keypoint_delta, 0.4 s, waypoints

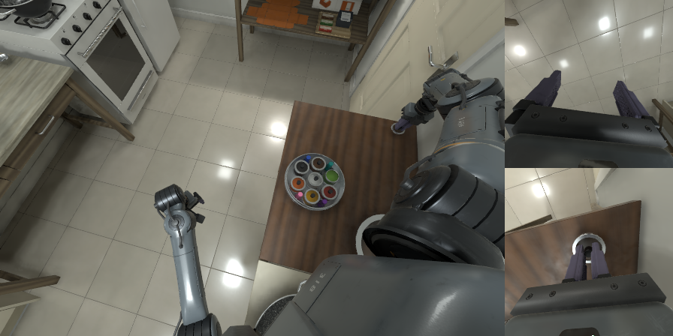R 664 771 499, 0 100 0, 96 0 -30, 14. L -241 790 129, 0 100 0, -69 0 -72, 94. Base. Camera 805, 0 93 36, 100 0 0

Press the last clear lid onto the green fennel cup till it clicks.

R481446487506501498493501502 L501500501 B500500500
